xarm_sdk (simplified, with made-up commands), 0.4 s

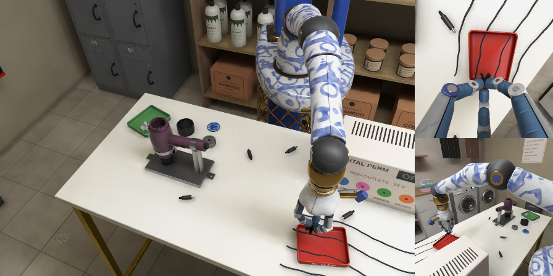R 684 -9 93, -1 0 -100, 86 -51 -1, 5, tips 0 -9 146, 9 5 146, -10 6 146. Base. Camera 1210 -165 935, -69 -11 -71, -7 99 -9
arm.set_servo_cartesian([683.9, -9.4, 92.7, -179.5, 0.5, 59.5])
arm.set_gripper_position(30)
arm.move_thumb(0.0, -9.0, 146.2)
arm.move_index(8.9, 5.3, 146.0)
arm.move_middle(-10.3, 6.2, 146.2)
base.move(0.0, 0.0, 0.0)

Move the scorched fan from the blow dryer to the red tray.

arm.set_servo_cartesian([691.5, 2.6, 37.6, -179.9, -0.1, 61.5])
arm.set_gripper_position(0)
arm.move_thumb(-1.0, -3.6, 143.5)
arm.move_index(-0.8, 1.6, 140.6)
arm.move_middle(0.7, 1.1, 140.2)
base.move(-0.1, 0.1, 0.0)
